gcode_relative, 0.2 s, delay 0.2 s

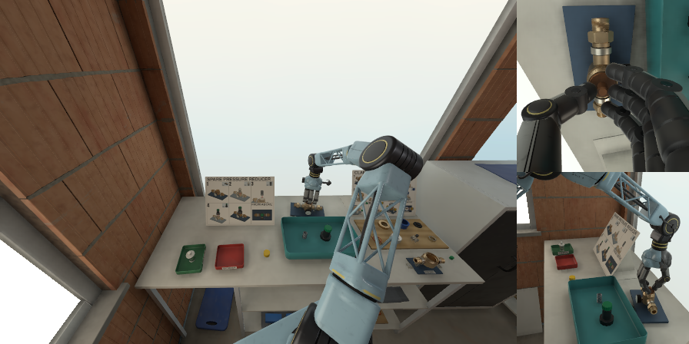R 677 -431 110, -4 3 -100, -81 58 5, 14, tips 0 -20 176, 30 12 178, 0 18 178, -30 9 178. Camera 23 171 858, 78 -30 -55, -36 -93 0

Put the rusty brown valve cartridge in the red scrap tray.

G91 G1 X0.0 Y0.0 Z0.0 A0.0 B0.0 C0.0 S11.6
M100 (thumb) 0.0 3.2 -0.4
M100 (index) 0.0 2.1 -0.9
M100 (middle) 0.0 -2.0 -0.4
M100 (ring) 0.0 -1.1 -0.5
